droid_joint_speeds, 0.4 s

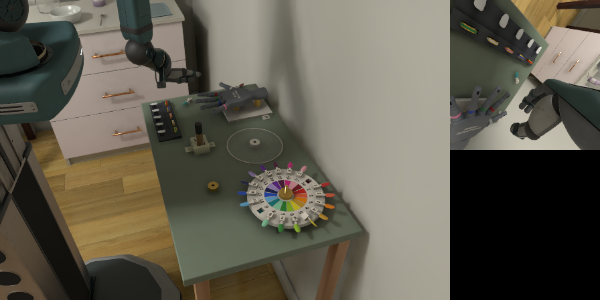R joints -52 61 122 -53 -111, 399 380 928, 90 25 -35, -43 67 -61, 31, tips 16 20 124, 21 65 125, 4 67 125. Torso joints 824. Base. Camera 374 -697 1517, 9 76 -64, 99 -13 -2

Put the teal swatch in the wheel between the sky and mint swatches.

[0.02, -0.22, -0.37, 1.15, 1.35, 0.92, 0.002, 0.027, -0.006, 0.000, -0.020, -0.005, 0.000, -0.011, -0.004, 0.000, 0.000, 0.000, 0.000]
